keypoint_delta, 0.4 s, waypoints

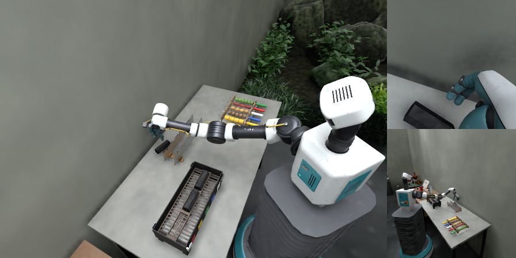R -268 921 900, 17 97 -16, -71 23 67, 58, tips 15 10 125, 23 83 126, 6 83 126, -10 40 66, -22 39 60. Base. Camera 1030, -4 69 72, 100 6 0

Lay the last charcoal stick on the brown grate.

R500530500504499497497501502t500500500i500500500r500500500l501500499 B500500500
